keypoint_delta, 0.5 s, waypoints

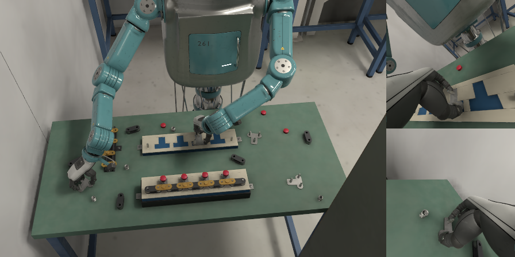R -396 1151 678, 0 100 0, -90 0 -43, 24, tips 15 20 124, 15 74 125, 6 44 64. L 26 1134 880, -5 100 -4, 56 0 -83, 25, tips 14 -20 124, 15 -74 125, 6 -45 63. Base. Camera 1170, 0 78 63, 100 1 0

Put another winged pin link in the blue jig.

R513465507482499500514499504t500510498i501490498m500500500 L500500500503500495497500505t500505500i500495500m500500500
